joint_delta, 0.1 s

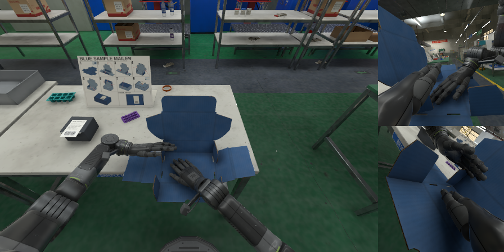R joints 4 15 -44 104 4 -47 12, 372 17 766, 19 13 -97, 78 58 23, 30, tips 55 104 75, 27 144 97, 4 154 101, -17 145 97, -39 121 88. L joints 33 26 -32 55 116 -88 -69, 416 131 843, -43 -62 -66, -33 79 -52, 28, tips 55 -104 74, 27 -144 97, 4 -150 106, -17 -144 97, -39 -124 82. Torso joints 354. Base. Head 0 46. Camera 73 1 1446, 69 0 -72, 0 -100 0

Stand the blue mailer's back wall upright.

R508496498490510474499485i501499502m499485514r500499500l500502497 L469509501526493501480501i500500500m500497496r500500500l498504505 B500500500
